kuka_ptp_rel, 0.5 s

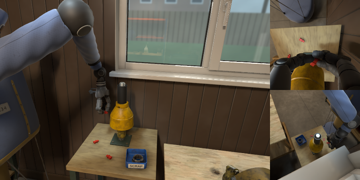R joints 125 -13 -106 105 -66 24 129, 518 292 863, 10 -10 -99, 19 98 -8, 0, tips 0 -13 158, 15 1 156, -15 15 160. Torso joints 493. Base. Camera 768 -661 1340, -5 95 -31, 100 7 4

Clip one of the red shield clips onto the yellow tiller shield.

PTP_REL {A1 3.61, A2 -0.06, A3 -0.22, A4 -9.61, A5 -5.24, A6 7.38, A7 0.60}
